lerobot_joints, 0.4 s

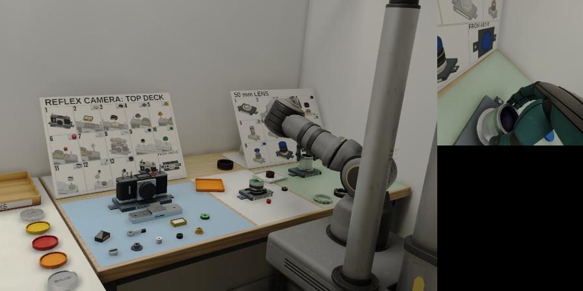R joints -19 71 -76 74 38 60 57, 520 -278 60, 1 2 -100, -16 -99 -2, 52, tips 12 7 104, 17 72 105, 4 71 105. Torso joints 473. Base. Camera -488 790 499, 80 -54 -28, -55 -84 6
{"j1.pos": -18.8, "j2.pos": 70.5, "j3.pos": -76.4, "j4.pos": 74.3, "j5.pos": 37.7, "j6.pos": 60.2, "j7.pos": 57.5, "grip.pos": 64, "thumb_x.pos": 11.7, "thumb_y.pos": 6.9, "thumb_z.pos": 104.2, "index_x.pos": 17.4, "index_y.pos": 71.6, "index_z.pos": 105.0, "middle_x.pos": 3.8, "middle_y.pos": 70.7, "middle_z.pos": 105.3, "t1.pos": 473.4, "forward.pos": 0.0, "left.pos": 0.0, "turn_left.pos": 0.0}

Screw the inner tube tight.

{"j1.pos": -4.0, "j2.pos": 38.5, "j3.pos": -44.6, "j4.pos": 96.3, "j5.pos": 45.2, "j6.pos": 23.1, "j7.pos": -20.1, "grip.pos": 64, "thumb_x.pos": 12.7, "thumb_y.pos": 6.9, "thumb_z.pos": 104.2, "index_x.pos": 17.4, "index_y.pos": 70.6, "index_z.pos": 105.0, "middle_x.pos": 3.8, "middle_y.pos": 71.7, "middle_z.pos": 105.3, "t1.pos": 473.4, "forward.pos": -0.1, "left.pos": 0.0, "turn_left.pos": 0.0}
